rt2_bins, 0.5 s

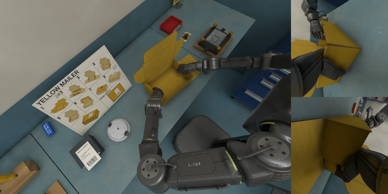R 525 -66 51, 88 -3 -47, 3 100 0, 0, tips 13 32 91, 16 43 92, 6 38 52, -9 36 47, -19 36 42. L 501 177 22, 52 3 -86, -3 100 2, 6, tips 15 -29 104, 17 -46 104, 4 -49 103, -10 -49 101, -23 -48 92. Base. Camera 287 425 800, 29 -24 -93, -69 -72 -3

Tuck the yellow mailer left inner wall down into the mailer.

0 128 136 128 128 128 94 252 127 110 139 124 146 143 128 128 128 128 128 128 128 128 128 128 128 128 127 128 128 216 128 141 131 128 121 130 128 125 128 128 124 129 128 124 128 128 128 128
